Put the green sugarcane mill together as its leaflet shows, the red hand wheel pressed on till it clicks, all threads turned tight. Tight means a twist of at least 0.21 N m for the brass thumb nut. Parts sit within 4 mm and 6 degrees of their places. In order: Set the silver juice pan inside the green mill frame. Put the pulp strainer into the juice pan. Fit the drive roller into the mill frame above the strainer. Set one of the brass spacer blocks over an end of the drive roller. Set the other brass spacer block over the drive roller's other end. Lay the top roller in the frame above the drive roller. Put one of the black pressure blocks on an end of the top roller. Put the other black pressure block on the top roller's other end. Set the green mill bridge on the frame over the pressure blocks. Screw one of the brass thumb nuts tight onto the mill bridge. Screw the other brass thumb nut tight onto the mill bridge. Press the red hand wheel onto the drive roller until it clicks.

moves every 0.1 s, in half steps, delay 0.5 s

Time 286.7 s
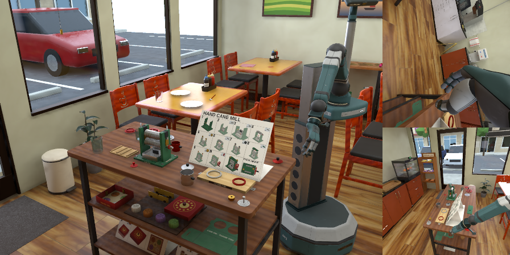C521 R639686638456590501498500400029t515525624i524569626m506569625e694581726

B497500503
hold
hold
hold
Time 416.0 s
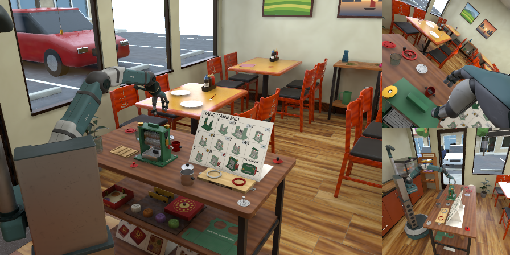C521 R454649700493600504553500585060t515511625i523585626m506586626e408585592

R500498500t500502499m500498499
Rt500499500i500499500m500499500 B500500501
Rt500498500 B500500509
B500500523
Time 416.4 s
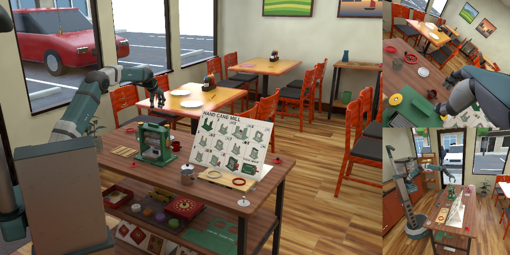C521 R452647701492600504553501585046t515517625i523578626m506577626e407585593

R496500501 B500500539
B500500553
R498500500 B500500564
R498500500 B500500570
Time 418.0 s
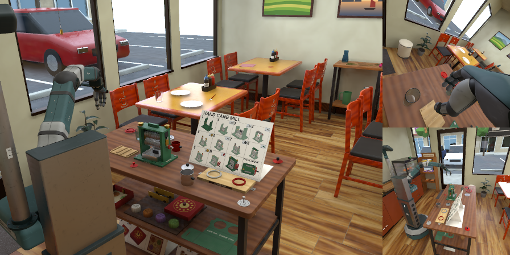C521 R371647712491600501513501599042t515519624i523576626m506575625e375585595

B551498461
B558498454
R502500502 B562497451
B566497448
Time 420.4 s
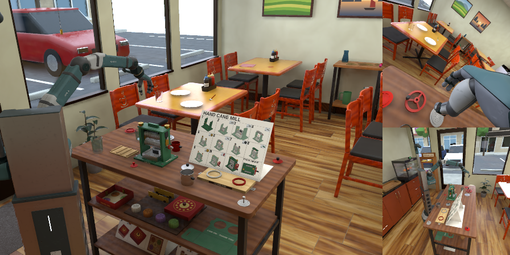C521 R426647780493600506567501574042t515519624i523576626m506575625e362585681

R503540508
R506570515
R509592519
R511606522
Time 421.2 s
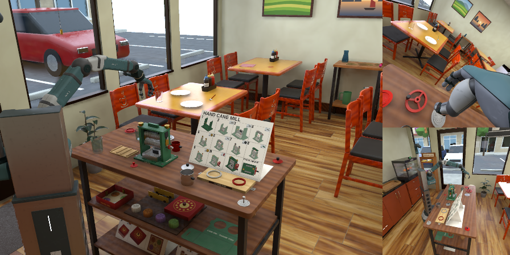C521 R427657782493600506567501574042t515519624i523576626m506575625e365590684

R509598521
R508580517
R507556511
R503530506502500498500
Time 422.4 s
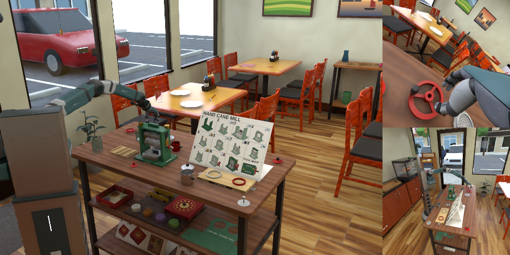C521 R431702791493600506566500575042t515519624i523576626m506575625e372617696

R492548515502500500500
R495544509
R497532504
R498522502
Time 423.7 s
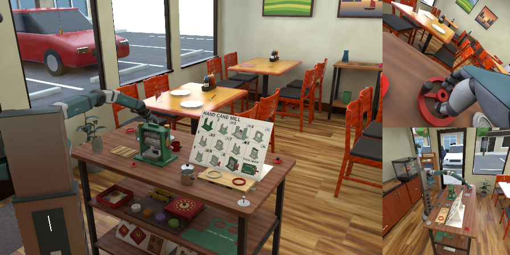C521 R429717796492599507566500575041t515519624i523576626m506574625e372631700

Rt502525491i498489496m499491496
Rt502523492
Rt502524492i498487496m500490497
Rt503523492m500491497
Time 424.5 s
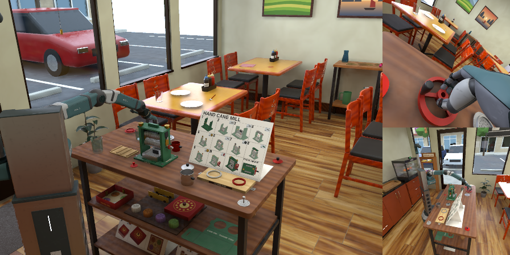C521 R429717796492599507566500575021t515529624i523565625m506565624e372631700

R490452503504504503500
R477440503505506505500
R461450503509510507500
R449470505513514512500
R445482507514518514500
R443484506516516514500
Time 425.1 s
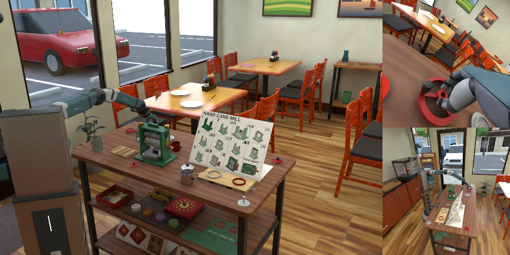C521 R428712796491599508567500575021t515529624i523565625m506565624e372627699

R443484506516516514500
R443482506514516514500
R442484508514514516500
R442484508514514516500
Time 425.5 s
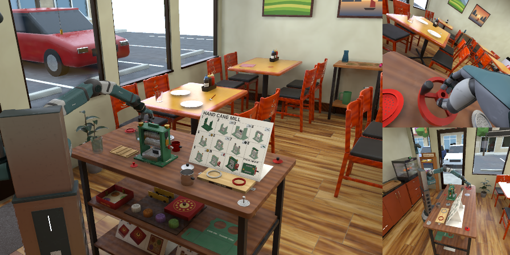C521 R418705797485597518574499568021t515529624i523565625m506565624e367614698

R442484508514514516500
R443484506516514516500
R440484508516514518500
R440486508514512518500
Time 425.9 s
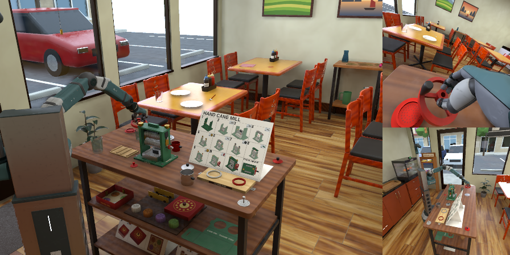C521 R406701799478593531581500559021t515529624i523565625m506565624e362606698

R442486508514512518500
R443484506514512518500
R441484506514510518500
R440486508513510520500
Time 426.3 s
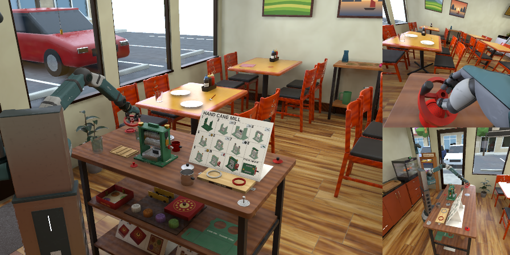C521 R394698801471585544587503550021t514529624i523565625m506565624e357601697

R442486508513510520500
R442486508513510520500
R440486508513510522500
R440486508513510522500
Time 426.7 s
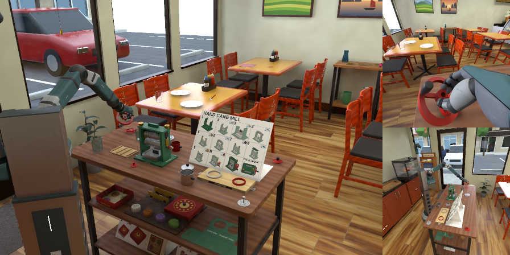C521 R382694803465576555590510543021t514529624i523565625m506565624e351597697

R440486508513508522500
R442486508513508522500
R442486508513508522500
R442486508511508522500
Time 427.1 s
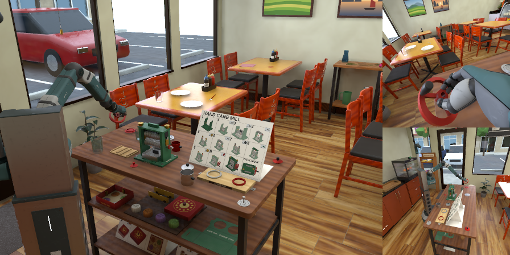C521 R369691806459564565591520537021t514529624i523565625m506565624e346594696

R440486508511506524500
R440486508511506524500
R440488508511506524500
R442486508509506523500
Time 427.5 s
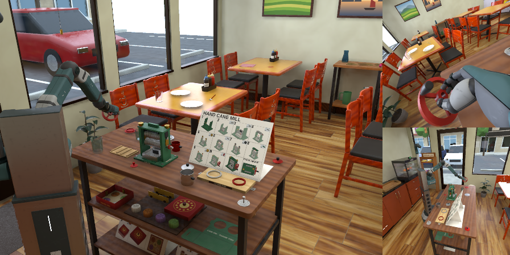C521 R357688808455551573589531533021t514529624i523565625m506565624e341593697

R442486508509506523500
R442486508509504525500
R442488508509504525500
R442488508509504525500
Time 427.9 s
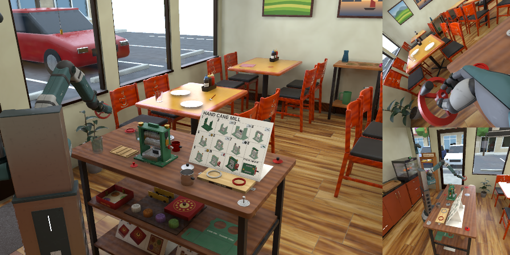C521 R345684810452537579585543532021t514529624i523565625m506565624e336592697

R440488508509504525500
R442486508509504525500
R442486508507504525500
R442486508506504527500
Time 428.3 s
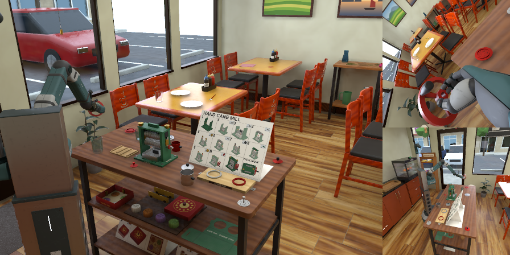C521 R333681812450523584577555531021t514529624i523565625m506565624e331592697

R442486508504502527500
R445488507505502525500
R457490506504502519500
R467492504502500514500i499486495m500491497
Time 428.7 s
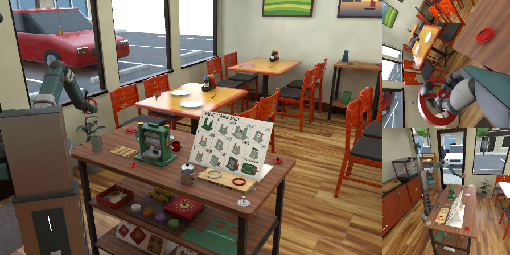C521 R321678814450508586567567533021t514529624i523565625m506565624e326592698

R482494502503500508500
R492496501501500504500
hold
R498498500
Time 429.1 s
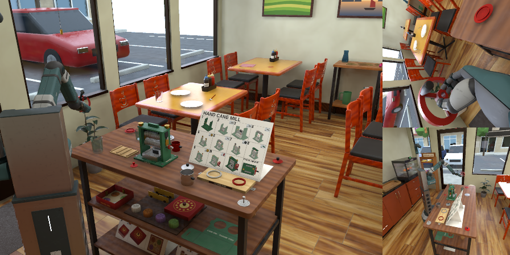C521 R310675816451497587555577534021t514529624i523565625m506565624e321593698

hold
hold
B500500501
Rt505522493 B500500510
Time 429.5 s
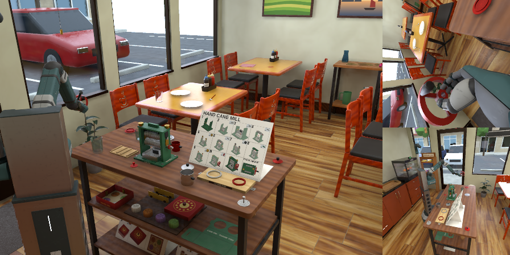C521 R308674816452494587552579534021t514529624i524565625m506565624e320593698

B500500526
R496500499 B500500544
B500500557
R498498500 B500500565
B500500566
B500500561
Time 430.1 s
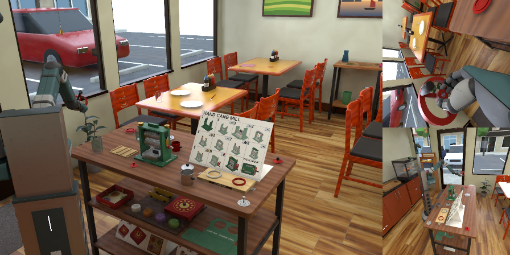C521 R304674816450494586551579535021t515529624i524565625m506565624e317593698

B500500551
B500500536
R502500500 B500500517
B499500504
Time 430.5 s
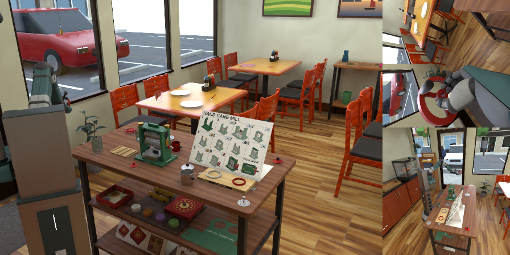C521 R270674808436494577544579543021t515529624i525565625m506565624e302593694

R504500501 B495500501
B491500503
B487500506
B483500509
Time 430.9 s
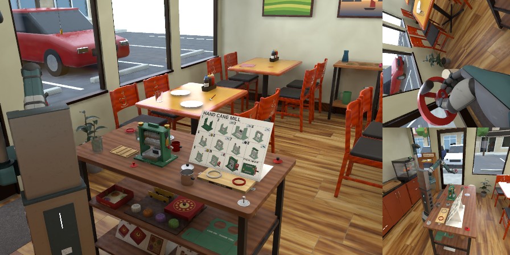C521 R244674798426494567538578549021t515529624i525565625m506565624e294593691

B478500511
B474500512
B470500514
R500498500 B467499517
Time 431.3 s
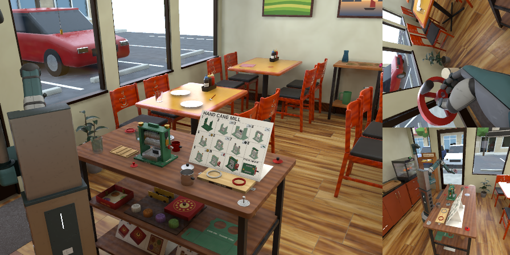C521 R245674796426494567538578549021t515529624i525565625m506565624e295593688

B463499519
B459499519
B455499519
R500498498 B452499522
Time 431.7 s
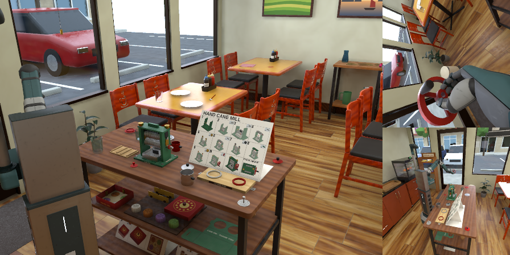C521 R244674785424494565536578550021t515529624i525565625m506565624e298593678

Ri497485495 B449499524
B446499527
B443498528
B440498529
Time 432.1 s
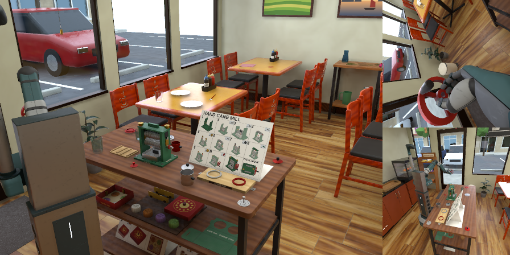C521 R244674766420494560533578552021t515529624i525565625m506565624e304593662

R500498498 B438498529
B435498530
B433498532
B431498533
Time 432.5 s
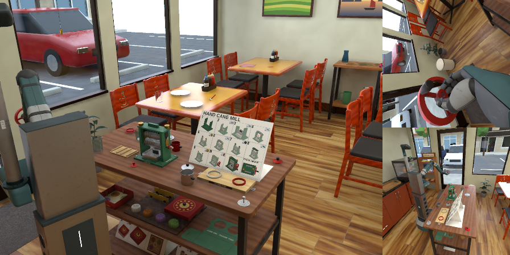C521 R245675741416494554529579555021t515529624i524565625m506565624e313593641

B429498534
B427498535
B426497536
B425497537
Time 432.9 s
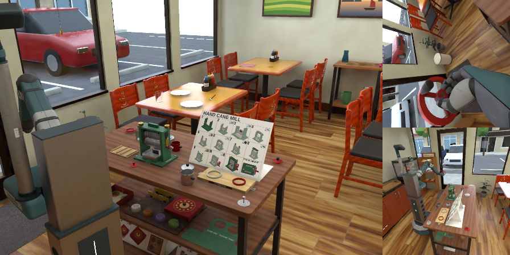C521 R249674711411494546524579557021t515529624i524565625m506565624e327593617

B424497536
B424497535
B423497537
B423497536
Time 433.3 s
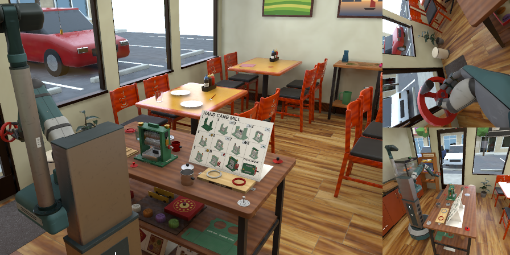C521 R257674677407494537518579559021t515529624i524565625m506565624e344593591

B422497537
B422497537
B423497536
B424497536
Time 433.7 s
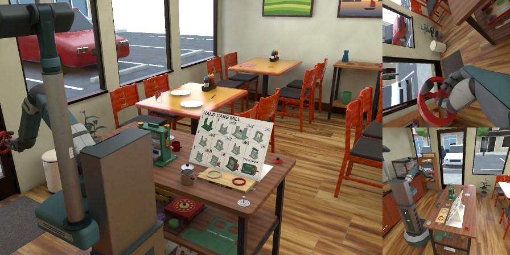C521 R270674642404494526511578561021t515529624i524565625m506565624e366593567

B424497536
B425497535
B427498534
B428498533
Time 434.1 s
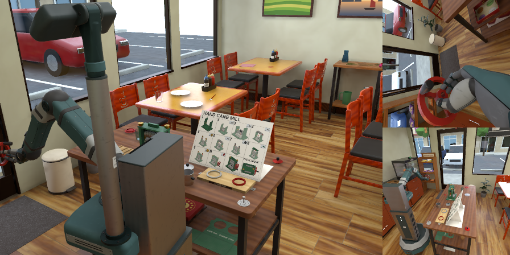C521 R286674608401494515505578562021t515529624i524565625m506565624e390593544

B430498534
B432498534
B434498532
B436498530
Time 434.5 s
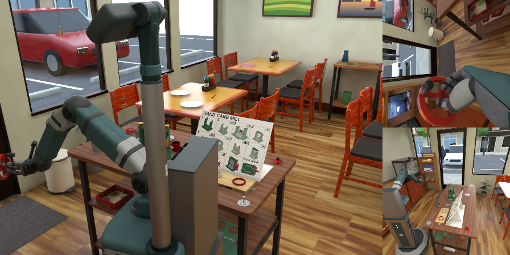C521 R306674578400494504498578562021t515529624i524565625m506565624e416593525

B439498529
Rt502523492m500492497 B442498528
B444498527
B447498524
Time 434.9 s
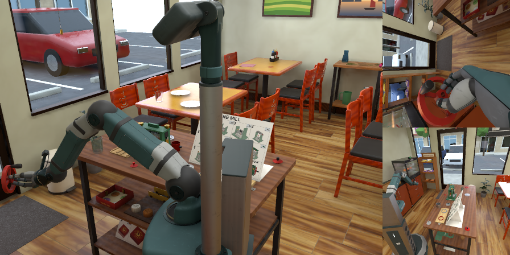C521 R327674551400494494492578561021t515529624i524565625m506565624e441593510

B450499522
B454499520
B458499520
B461499518
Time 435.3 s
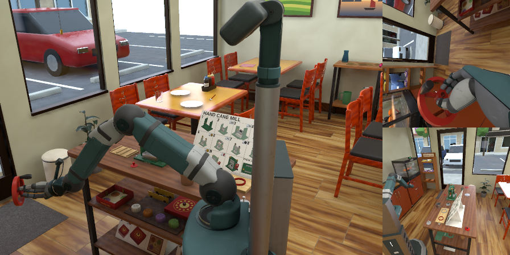C521 R347674530401494486486578560021t515529624i524565625m506565624e464593499

R500500502 B465499516
B468499514
Rt505522492 B472499511
B476500508
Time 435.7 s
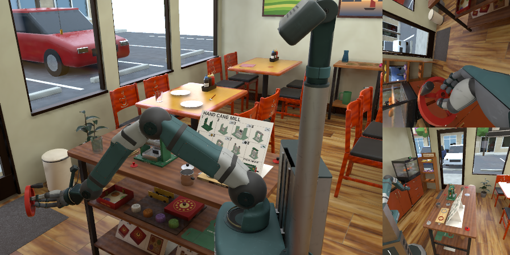C521 R365674515402494479482579559021t514529624i524565625m507565624e483593492

B481500507
B485500507
B489500506
B492500504
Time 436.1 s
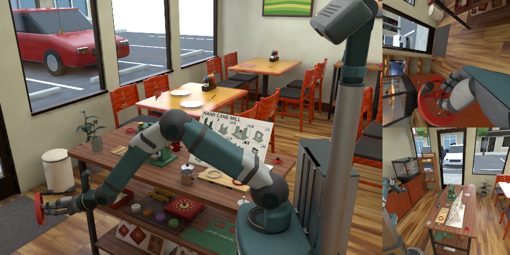C521 R378674504404494474479578558021t514529624i524565625m507565624e496593488

hold
B499500498
B501500489
B501500478
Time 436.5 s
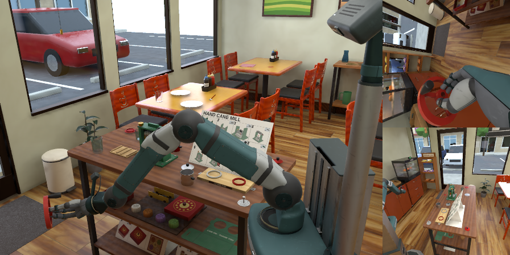C521 R385674500404494472478578558021t515529624i524565625m507565624e503593487

R502498502 B500500467
R502498502 B500500457
R502498502 B500500448
B500500440
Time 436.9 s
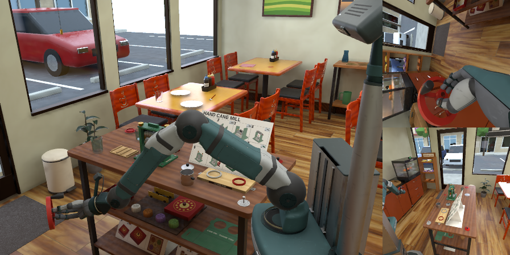C521 R387674501404494472478578558021t515529624i524565625m507565624e504593488

R500500502 B500500434
B500500428
B500500423
R502500502 B499500420
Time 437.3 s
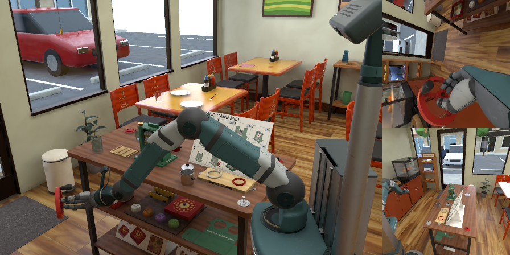C521 R390674523402494483485578560021t515529624i524565625m507565624e506593498

R502498502 B499500418
B500500417
B500500418
R500500500500500500500 B500500421
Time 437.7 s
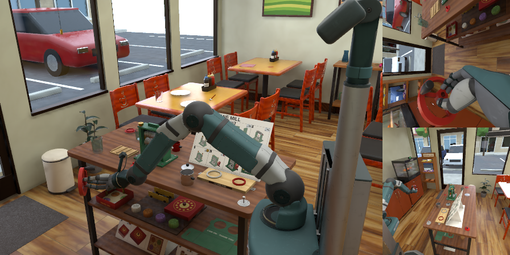C521 R403674561400494503497578562021t515529624i524565625m507565624e512593515

B500500424
B500499428
B499499435
B499499442
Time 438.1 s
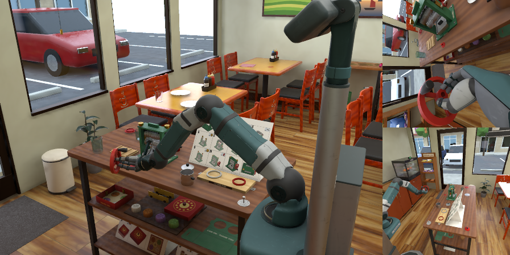C521 R429674604404494527512578561021t515529624i524565625m507565624e523593532

R500498498 B500499450
B500499458
R498500500 B500499469
B500499479
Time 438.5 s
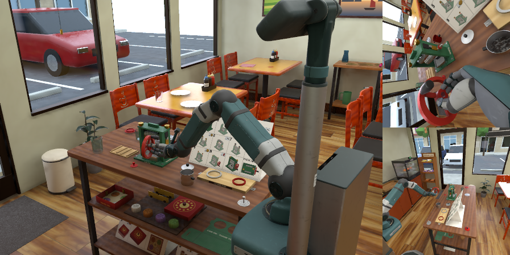C521 R460674636412494547525578557021t515529624i524565625m507565624e536593545

R498498498 B500499489
hold
hold
R500500500 B500500500
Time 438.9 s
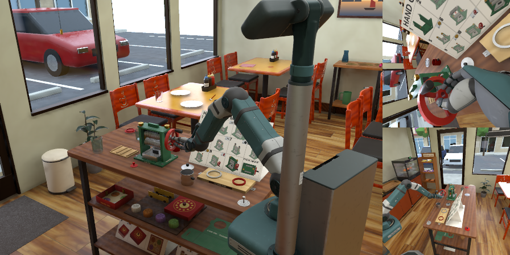C521 R483674652419494559533578553021t515529624i524565625m507565624e545593551

R501512504
R505530509500500498500
R508554515501500496500
R511572522501502496500
